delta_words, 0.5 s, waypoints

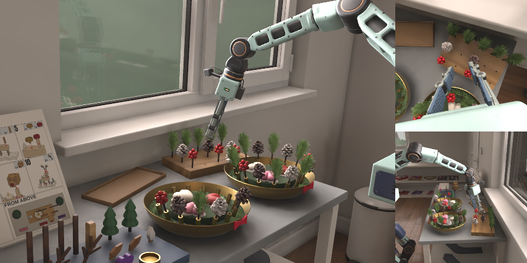R 73 452 1598, -28 96 7, 19 -2 98, 45. Base. Camera 596, 2 28 96, 100 -6 0

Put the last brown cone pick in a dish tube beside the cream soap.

R right 1 down 25 away 51 tipnear 1 cw 1 B500500500
